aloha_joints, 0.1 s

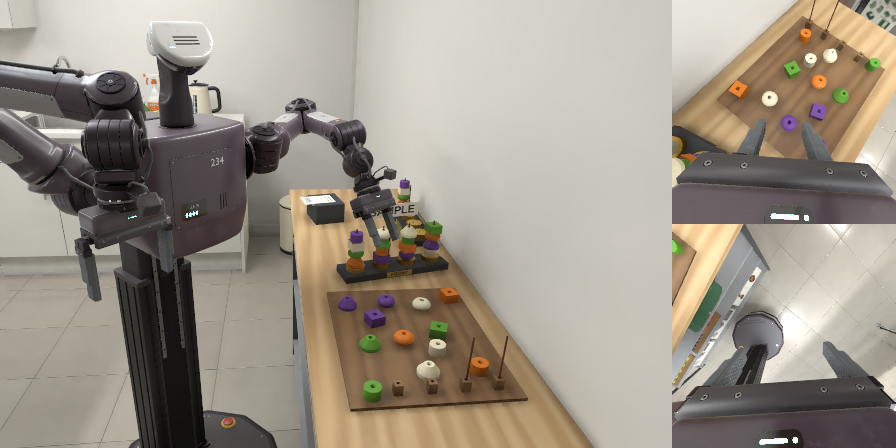R joints 9 137 19 129 -74 53 141, 332 -294 318, 0 0 -100, 0 -100 0, 110. L joints 76 116 -70 142 -57 -1 -71, 380 361 181, 55 -10 -83, -18 -98 0, 51. Torso joints 729. Base. Camera 994 -640 702, -57 73 -38, 78 62 3
[1.331, 2.029, -1.222, 2.483, -0.998, -0.022, -1.234, 0.47, 0.158, 2.395, 0.332, 2.246, -1.290, 0.922, 2.465, 1.00, 0.729, 0.000, 0.000, 0.000]

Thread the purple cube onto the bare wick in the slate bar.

[1.264, 1.887, -1.286, 2.467, -0.916, -0.140, -1.277, 0.47, 0.159, 2.395, 0.332, 2.246, -1.290, 0.922, 2.465, 1.00, 0.729, 0.000, 0.000, 0.000]
